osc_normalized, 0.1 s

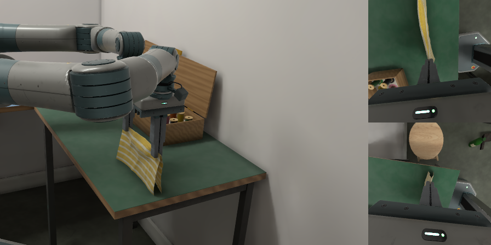R 481 -408 882, 0 0 -100, -100 1 0, 2. L 483 -215 883, 0 0 -100, -100 1 0, 2. Base. Camera -29 -1290 1382, 52 77 -37, 84 -53 8

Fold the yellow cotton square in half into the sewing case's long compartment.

[0.003, 0.019, 0.046, 0.000, 0.000, 0.000, 0.95, 0.004, 0.020, 0.045, 0.000, 0.000, 0.000, 0.95, 0.000, 0.000, 0.000]
